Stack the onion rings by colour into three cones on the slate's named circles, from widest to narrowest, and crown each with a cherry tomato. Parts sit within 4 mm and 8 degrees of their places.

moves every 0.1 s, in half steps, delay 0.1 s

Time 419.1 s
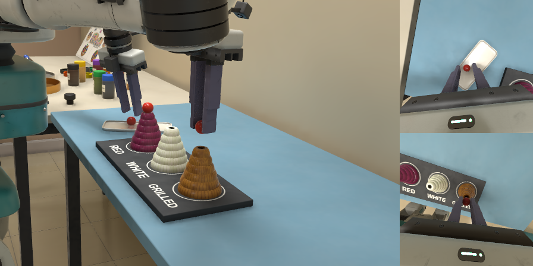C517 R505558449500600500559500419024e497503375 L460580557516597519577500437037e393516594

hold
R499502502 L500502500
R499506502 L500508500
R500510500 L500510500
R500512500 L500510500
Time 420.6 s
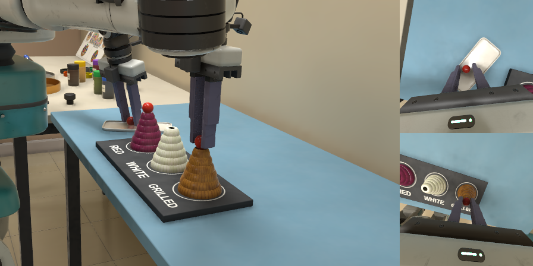C517 R505565449500600500558500419024e497504375 L460587557516597520578500437037e393519593

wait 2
R500502500500500500513 L500500500500500500497
L500500500500500500496
R500500500
hold
L500500500500500500497
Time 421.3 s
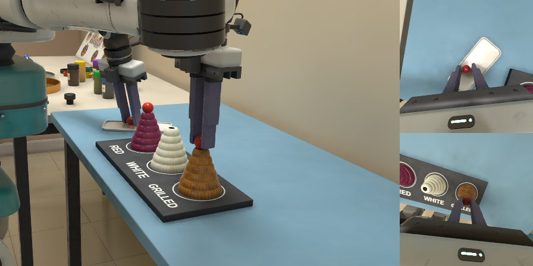C517 R505565449500600500558500419032e497505375 L460587557516597520578500437033e393519593

hold
L500498500500500500497
hold
L500500500500500500497
hold
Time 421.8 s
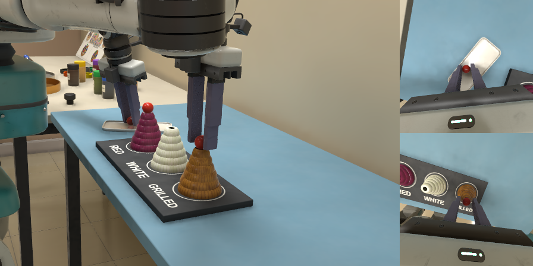C517 R505565449500600500558500419037e497505375 L460587557516597520578500437027e393519593

L499500502500500500497
hold
hold
hold
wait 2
R500490500 L501490498
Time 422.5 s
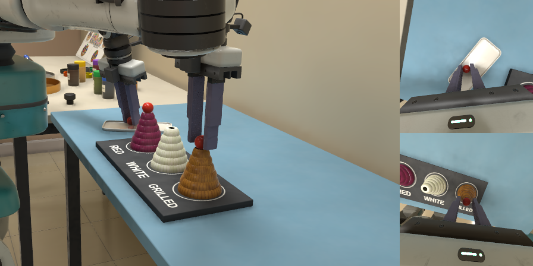C517 R505565449500600500558500419037e497505375 L460587557516597520578500437024e393519593

R501478498 L501478498
R507470498500502500500 L501466498501506498500
R514468493500504500500 L501456498500512500500
R526470488500506500500 L504450491500520500500
R540474482500510500500 L508448479500526500500
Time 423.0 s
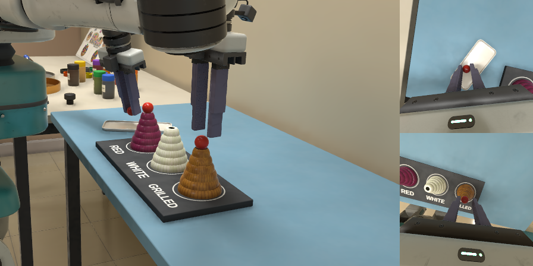C517 R507558448500600500557500418037e497504375 L460578556518597519573500432024e392516594

R549476478500510500500 L515444458500530500500e527468493
R554480475498510499500 L525442438500530500500e545464485
R559486474500510500500 L531442423500530500500
R559492474500510500500 L535446414499530502500
R557494472498510499500 L536450410499530502500
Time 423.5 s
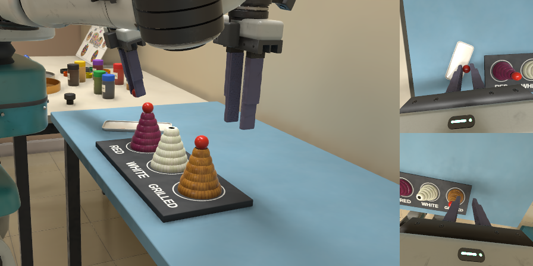C517 R522553442499600500548501412037e495502373 L466563541523596513551500414024e402508591

R557496474499510498500 L534454410500530500500
R552500476501510498500 L534460412501530498500
R544500481501510498500 L536468410500530500500
R530502487501508498500 L536480410500530500500
R519502492500506500500 L536490412498530499500e551488441
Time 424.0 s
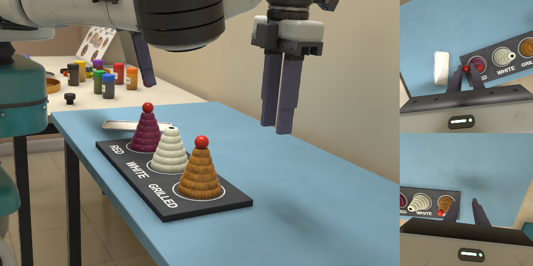C517 R534552436500600500540500409037e496503374 L475552518525597508528501404024e421501577

L536498412499530498500e544490443
R502500499 L536508410499530498500
R500500500 L536518410500530500500
L535526414500530500500
L531532421499530498500
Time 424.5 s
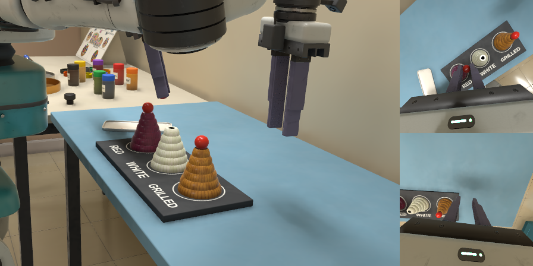C517 R537552435500600500538500407037e496503374 L485553494525597501499501400024e434500560

L526534432499530498500
L519530453498522499500
L512526472498514499500
L505516487
hold
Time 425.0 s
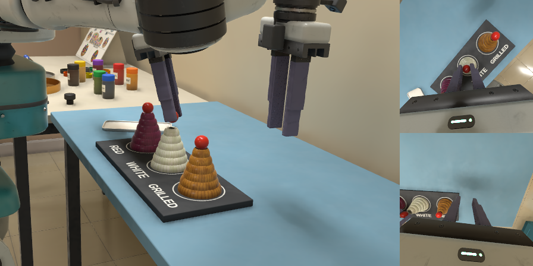C517 R537552435500600500538500408037e496503374 L491562478525597494476500403024e439505548

hold
hold
hold
L502504501500502500500
L502508501
L502510501
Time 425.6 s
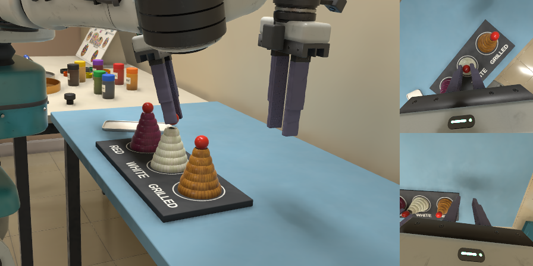C517 R537552435500600500538500408037e496503374 L491563477525597494475500403024e439505548

L500510500
L500510500
L500506500
hold
L500504500
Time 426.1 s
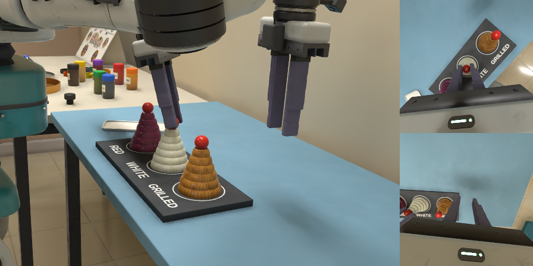C517 R537552435500600500538500408037e496503374 L491565477526596493475500403024e439507548

hold
hold
L500500500500500500513
hold
hold
L500502500
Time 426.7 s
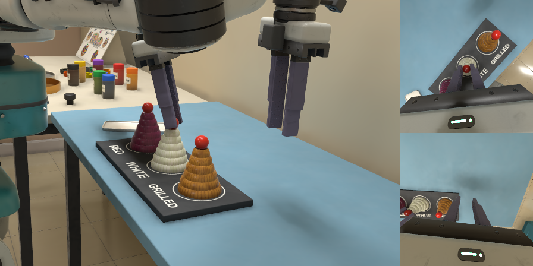C517 R537552435500600500538500408037e496503374 L491565477526596494475500403025e439507548

hold
L500492500
L500480500
L492472500501496502500
Re502500501 L481468501500492506500e501474496
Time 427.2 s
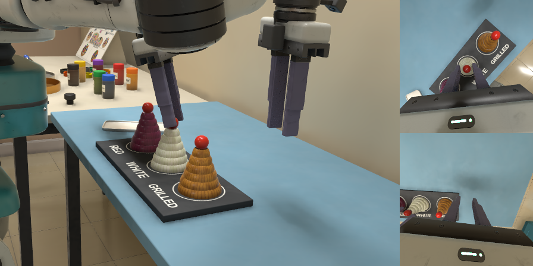C517 R537552435500600500538500408037e496503374 L491563477526596494475500403037e439506548

L460466504501484511500
L436466506502476515500
L416472507504474518500
L403480508503474519500e492468514
Re498494499 L403488508501472519500e492468514
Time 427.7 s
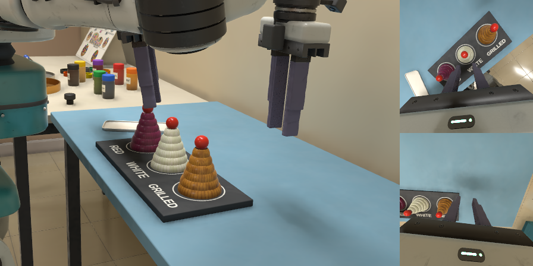C517 R537552435500600500538500408037e496503374 L477554478516599499492500400037e439500548

L413492508499472518500e495488513
L434496506498478516500e495494511
L460500504499484512500e497490505
L481500503500492508500e497490503
L492500500
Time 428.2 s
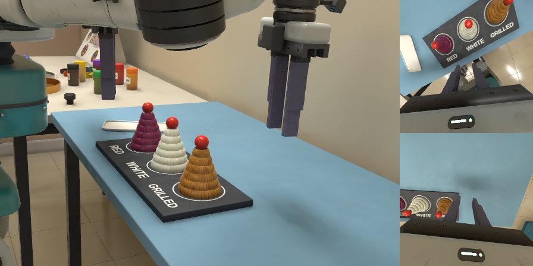C517 R537552435500600500538500408037e496502374 L457552480502600500514500401037e437495552

L498502499499500502500
hold
hold
hold
hold
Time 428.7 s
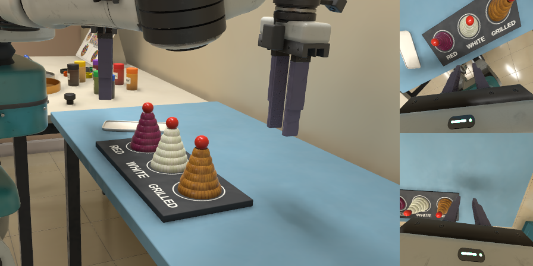C517 R537552435500600500538500408037e496502374 L456552480500600500515500401037e437495552

hold
hold
hold
hold
hold
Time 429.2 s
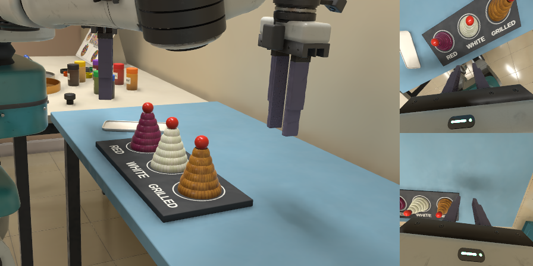C517 R537552435500600500538500408037e496502374 L456552480500600500515500401037e437495552

done
